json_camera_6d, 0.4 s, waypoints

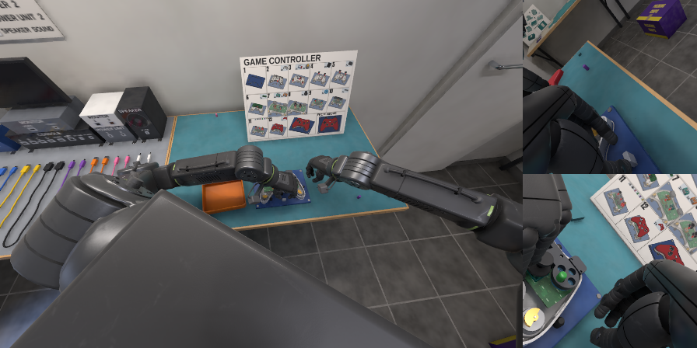R 173 10 584, 0 52 86, -38 -79 48, 8, tips 13 29 105, 20 49 105, 6 50 105, -8 34 55, -18 33 50. L 77 74 564, 5 52 85, -100 4 3, 10, tips 13 -23 104, 13 -55 105, 6 -37 63, -8 -34 56, -18 -33 50. Base. Head 29 59. Camera 566, 0 -52 -86
{"right": {"position": [0.173, 0.010, 0.584], "rotation": [-0.927, 0.322, -0.193, -0.376, -0.794, 0.478], "gripper": 0.008, "thumb": [0.013, 0.029, 0.105], "index": [0.020, 0.049, 0.105], "middle": [0.006, 0.050, 0.105], "ring": [-0.008, 0.034, 0.055], "little": [-0.018, 0.033, 0.050]}, "left": {"position": [0.077, 0.074, 0.564], "rotation": [0.015, 0.852, -0.523, -0.999, 0.038, 0.033], "gripper": 0.010, "thumb": [0.013, -0.023, 0.104], "index": [0.013, -0.055, 0.105], "middle": [0.006, -0.037, 0.063], "ring": [-0.008, -0.034, 0.056], "little": [-0.018, -0.033, 0.050]}, "base": [0.000, 0.000, 0.000], "head": [0.502, 1.024]}

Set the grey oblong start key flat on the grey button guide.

{"right": {"position": [0.173, 0.010, 0.584], "rotation": [-0.927, 0.322, -0.193, -0.376, -0.793, 0.479], "gripper": 0.007, "thumb": [0.013, 0.029, 0.105], "index": [0.020, 0.049, 0.105], "middle": [0.006, 0.050, 0.105], "ring": [-0.008, 0.034, 0.055], "little": [-0.018, 0.033, 0.050]}, "left": {"position": [0.077, 0.083, 0.580], "rotation": [-0.013, 0.852, -0.524, -0.999, 0.014, 0.047], "gripper": 0.010, "thumb": [0.013, -0.024, 0.104], "index": [0.013, -0.055, 0.105], "middle": [0.006, -0.037, 0.063], "ring": [-0.008, -0.034, 0.056], "little": [-0.018, -0.033, 0.050]}, "base": [0.000, 0.000, 0.000], "head": [0.502, 1.023]}
